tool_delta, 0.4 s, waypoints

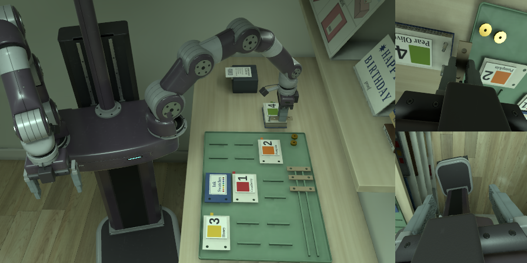R -382 813 655, 0 100 0, -98 0 -18, 94. L 301 1037 1177, -1 100 0, -3 0 -100, 19. Base. Camera 1122, -2 69 73, 100 3 0

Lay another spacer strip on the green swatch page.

R499500500 L488468505500500500497 B500500500
